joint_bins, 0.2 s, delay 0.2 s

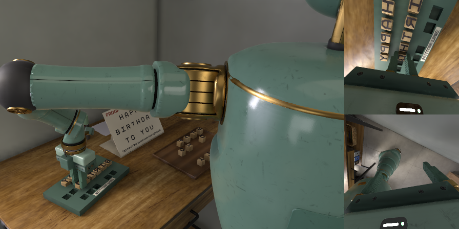R joints 4 140 3 137 151 -69 54, 272 -310 317, 0 0 -100, 0 -100 0, 110. L joints 69 109 -109 110 -113 58 -37, 176 564 36, 0 0 -100, -42 -91 0, 19. Torso joints 513. Base. Camera -517 249 643, 89 6 -46, 8 -100 3

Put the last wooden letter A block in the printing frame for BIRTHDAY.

128 128 128 128 128 128 128 255 128 128 128 128 128 128 128 71 128 128 128 128
